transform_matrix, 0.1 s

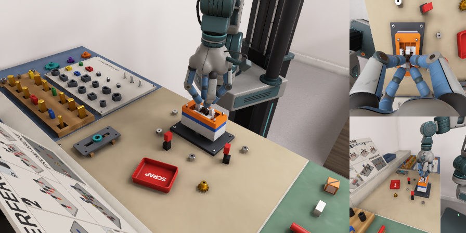R 365 323 133, 1 0 -100, 91 -41 1, 20, tips 0 -19 157, 19 0 158, 0 19 158, -20 0 158. Base. Camera 740 841 537, -38 -71 -60, -89 45 3
matrix: 0.405 0.914 0.005 0.365 0.914 -0.405 -0.002 0.323 0.000 0.006 -1.000 0.133; gripper: 0.020; thumb: 0.000 -0.019 0.157; index: 0.019 0.000 0.158; middle: 0.000 0.019 0.158; ring: -0.020 0.000 0.158
base: 0.000 0.000 0.000

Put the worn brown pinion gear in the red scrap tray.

matrix: 0.404 0.915 0.005 0.365 0.915 -0.404 -0.001 0.323 0.001 0.005 -1.000 0.128; gripper: 0.019; thumb: 0.000 -0.019 0.158
